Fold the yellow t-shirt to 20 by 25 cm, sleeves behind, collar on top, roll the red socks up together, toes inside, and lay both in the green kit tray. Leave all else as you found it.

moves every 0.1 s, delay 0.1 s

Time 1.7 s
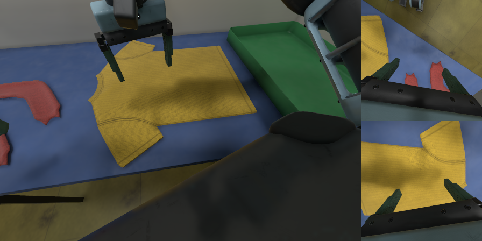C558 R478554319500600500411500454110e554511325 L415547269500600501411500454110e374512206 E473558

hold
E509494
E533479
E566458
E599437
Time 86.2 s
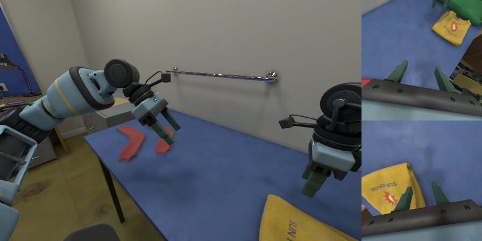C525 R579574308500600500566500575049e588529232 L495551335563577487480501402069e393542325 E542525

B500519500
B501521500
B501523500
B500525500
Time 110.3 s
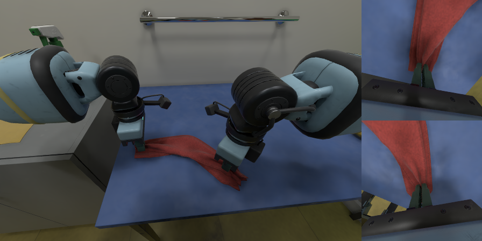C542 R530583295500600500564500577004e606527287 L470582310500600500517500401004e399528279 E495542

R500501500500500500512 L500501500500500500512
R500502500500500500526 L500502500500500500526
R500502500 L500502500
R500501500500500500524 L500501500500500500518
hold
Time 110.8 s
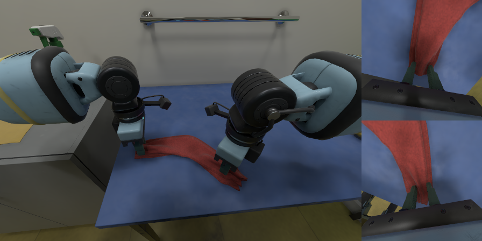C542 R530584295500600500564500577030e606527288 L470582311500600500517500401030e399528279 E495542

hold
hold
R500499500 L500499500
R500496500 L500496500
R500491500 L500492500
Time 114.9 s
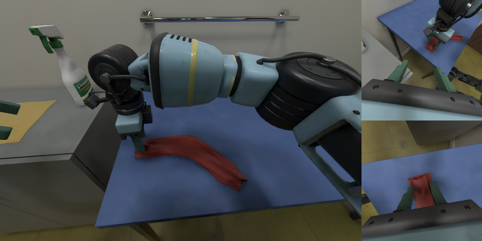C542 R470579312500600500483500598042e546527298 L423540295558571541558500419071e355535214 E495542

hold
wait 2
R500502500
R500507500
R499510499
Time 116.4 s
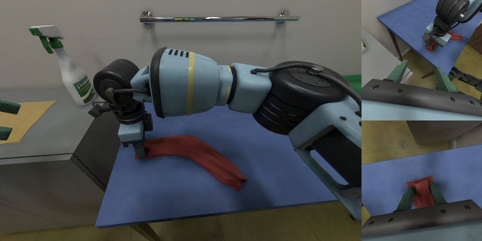C542 R470585311500600500483500598042e545531298 L423540295558571541558500419071e355535214 E495542

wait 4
R500503500500500500493
hold
R499503500
hold
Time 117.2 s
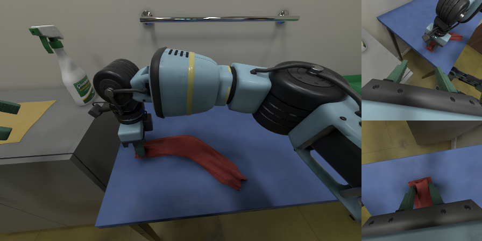C542 R470585311500600499483501598035e545531298 L423540295558571541558500419071e355536214 E495542

R499503500501500500495
hold
hold
hold
R500502500500500501493
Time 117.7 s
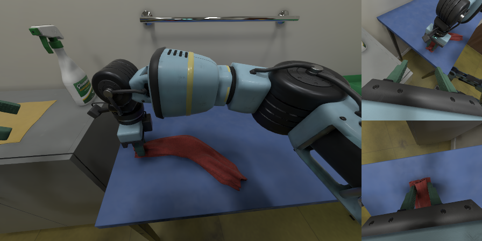C542 R469585311500600500483500598030e545530298 L423540295558571541558500419071e355536214 E495542

hold
R500503501
hold
R499503501500500500494
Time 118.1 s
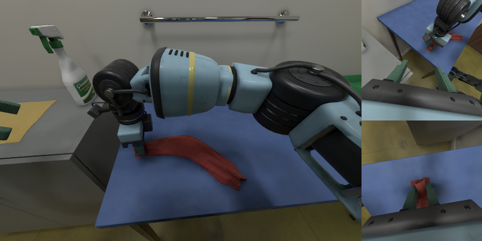C542 R469585311500600500482500598023e546531298 L423540295558571541558500419071e355535214 E495542

hold
hold
hold
R500503500500500500494
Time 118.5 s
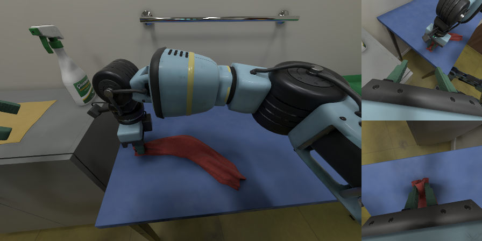C542 R469585311500600500482500598017e545531298 L423540295558571541558500419071e355535214 E495542

hold
hold
hold
R499503501500501500494
R499503501500501500494
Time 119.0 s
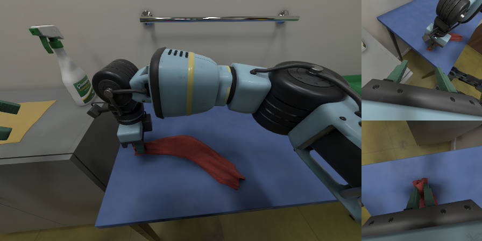C542 R469585311500600500482500598007e545531298 L423540295558571541558500419071e355536214 E495542

hold
R500502500
hold
R500503500
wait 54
R501498500
R502496501501500501500
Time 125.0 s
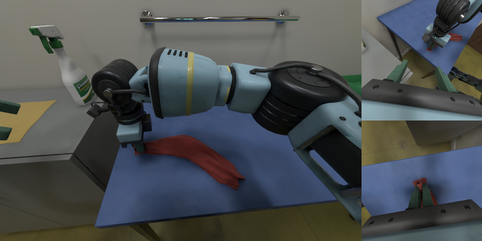C542 R469585311500600500483500599006e545531298 L423540295558571541558500419071e355535214 E495542

R502493501501501502500
R503490500501502503500
R504486500502502503500
R505484501502502503500
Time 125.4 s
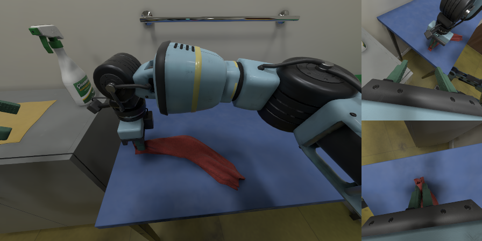C542 R470582311496600502485498599006e548529298 L423540295558571541558500419071e355535214 E495542

R505483501502502503500
R506483502503502504500
R508481502503503505500
R509480502504504506500
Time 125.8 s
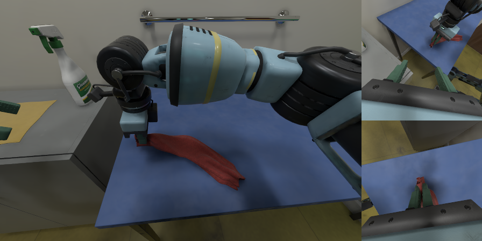C542 R473574311491599506488493599006e553526299 L423540295558570541558500419071e355535214 E495542

R509479502504504507500
R510479503505504508500
R512478503505505509500
R514478503505506509500
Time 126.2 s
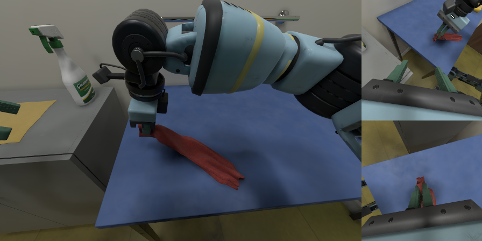C542 R477565312481597514496485599006e562522298 L423540295558570541558500419071e355535214 E495542

R515477504506506509500
R516476504506506509500
R517475504506505510500
R518476505506506510500
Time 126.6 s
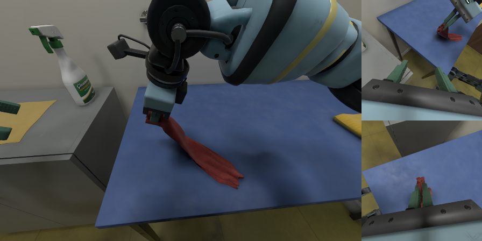C542 R483555314469592524507477597006e574519297 L423540295558570541558500419071e355535214 E495542

R518475505506506510500
R518474505506506510500e530494490
R518474506506506510500
R517474507506506511500
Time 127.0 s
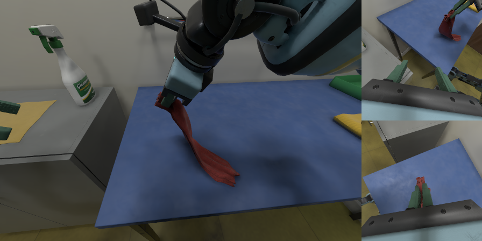C542 R491544316458584535520470593006e587517294 L423540295558570541558500419071e355535214 E495542

R516473507506506511500
R515471507507507510500
R513470507507507510500
R512471507507507511500
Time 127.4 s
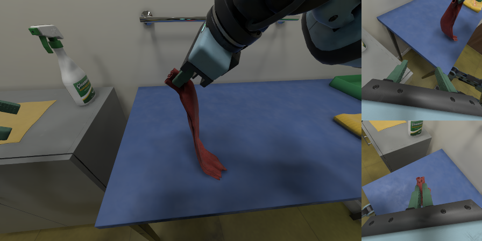C542 R498532319450572547533466588006e597517289 L423540295558571541558500419071e355535214 E495542

R512471508506506511500
R512470508506506511500e516497490
R511469508507506511500
R510470507507506510500
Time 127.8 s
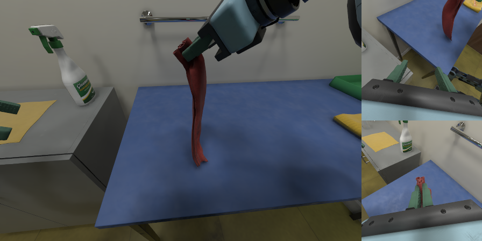C542 R503519323444558559547464581006e604516285 L423540295558570541558500419071e355536214 E495542

R510472507506506510500
R510471506506506510500
R509472506506506509500
R508473506505505509500
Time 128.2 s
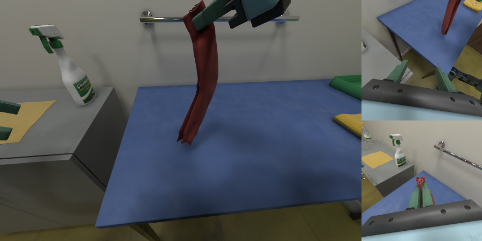C542 R507506325442544568559465573006e608515283 L423540295558571541558500419071e355535214 E495542

R508475506505505508490e505495494
R508476506505505508500
R507477505505505508500
R505478505505504507500
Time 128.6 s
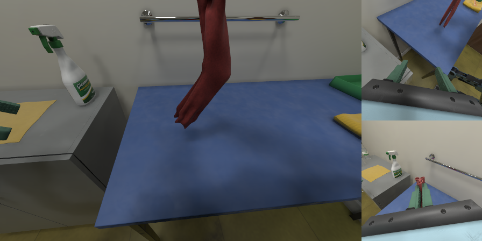C542 R511495328442532575568468566005e610513281 L423540295558571541558500419071e355535214 E495542

R505480505504504506500
R504482504503504506500
R503485504503503505500
R503487504503503504500
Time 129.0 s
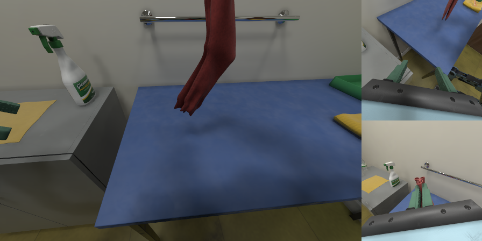C542 R513487330444523580574471560005e610513280 L423539295558571541558500419071e355535214 E495542

R503490503502502504500
R502492502502502503500
R502495501
hold
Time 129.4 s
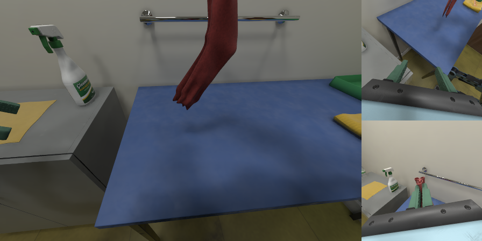C542 R514483331446518582577472557005e610512280 L423539295558571541558500419071e355535214 E495542

R500500500
hold
hold
hold
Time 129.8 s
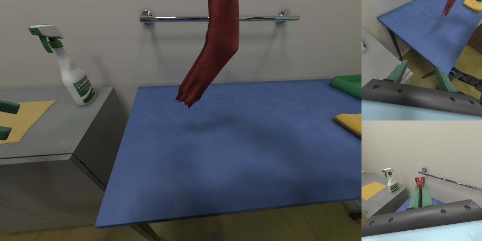C542 R514483331446517582577472557005e609512280 L423540295558571541558500419071e355535214 E495542

E499493
E496471
E492441
E489418
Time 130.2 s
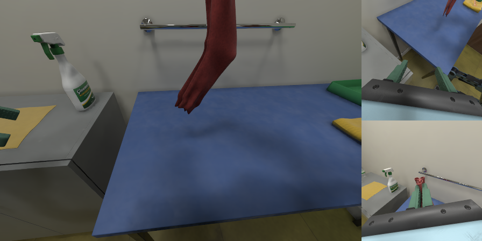C539 R513484331445517582577472558005e609513281 L423541294557571542559500419071e355537212 E495539

E489415
E492435
hold
hold
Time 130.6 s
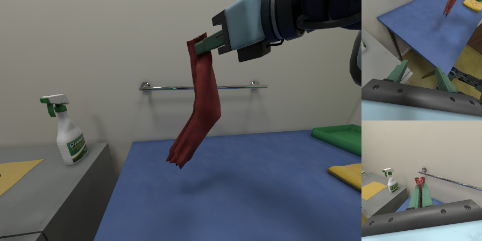C520 R509491329442517579574472561005e607520284 L420548289555571544562500422071e356544204 E492520

hold
hold
hold
hold
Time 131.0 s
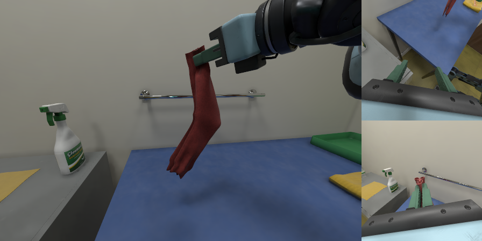C518 R508492329441517579574472561005e607521284 L420548288555571544562500422071e356544203 E492518

hold
hold
hold
L505499502
L511497505500501500500
